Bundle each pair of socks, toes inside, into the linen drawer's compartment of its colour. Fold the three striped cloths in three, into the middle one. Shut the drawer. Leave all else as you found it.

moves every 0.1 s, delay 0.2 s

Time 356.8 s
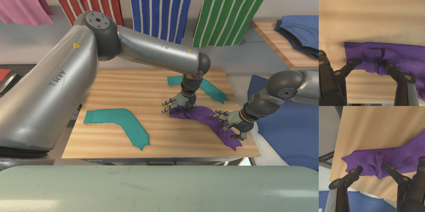C558 R581637304500600500450500587049t500466645i523602629m500533647r477602630e638540269 L529640335500600500600500493052t500536645i523397629m500466647r477398629e463538321 E500557

hold
hold
hold
L499498499
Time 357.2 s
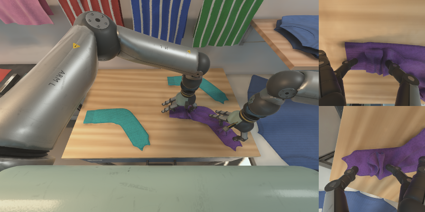C558 R581637304500600500450500587068t500456645i523602629m500542647r477602630e638540269 L529640335500600500600500493068t500544645i523397629m500458647r477398629e463538321 E500557

L500497498t500499500m500502500
L501496498t500497500m500505500
L501495498t500490499i500502502m500515498r500502502
L502495499t500498500i500500499m500502500r500499500
L502495498t500496500m500502500
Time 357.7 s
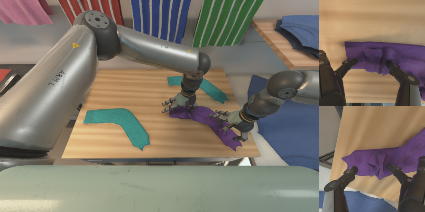C558 R581637304500600500450500587068t500456645i523602629m500542647r477602630e638540269 L530639335500600500600500493064t500542645i523398629m500461647r477398629e464537321 E500557

L502496498t500498500i500499499m500503501
L502497498t500492499i500499499m500512498r500503503
L502498498t500498500i500497497m500502500r500501500
L503499498t500496500m500501500
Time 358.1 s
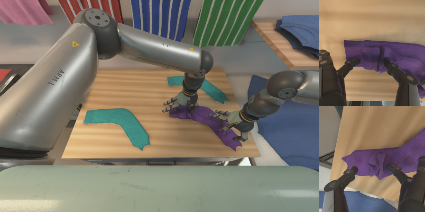C558 R581637304500600500450500587068t500456645i523602629m500542647r477602630e638540269 L531637335500600500600500493053t500538645i523401632m500467646r477397629e465536321 E500557

L504499498m500502500
L504500498t500491498i500498499m500514497r500499500
L504500498t500498500i500496496m500502501r500496496
L503501498t500496500m500500501r500496496
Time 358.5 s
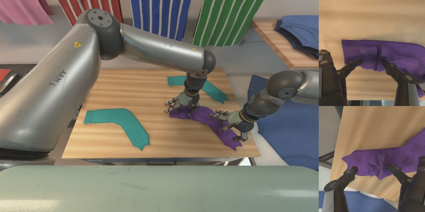C558 R581637304500600500450500587068t500456645i523602629m500542647r477602630e638540269 L533637334500600500600500493044t500533645i523401633m500472646r477402633e467536320 E500557

L501501499t500496500i500499499m500504500r500499499
L500502499t500491498i500505504m500513496r500505504
L499503499t500499500i500499499m500498500r500499499
L499505499t500501501
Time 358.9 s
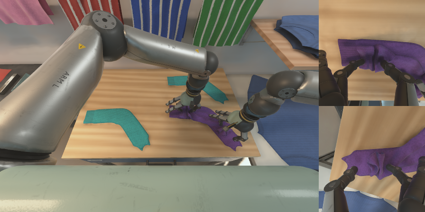C558 R581637304500600500450500587068t500456645i523602629m500542647r477602630e638540269 L534638334500600500600500494033t500528644i523399630m500478646r477399630e468537320 E500557

L499504499
L499502499m500496501
L499500499
hold
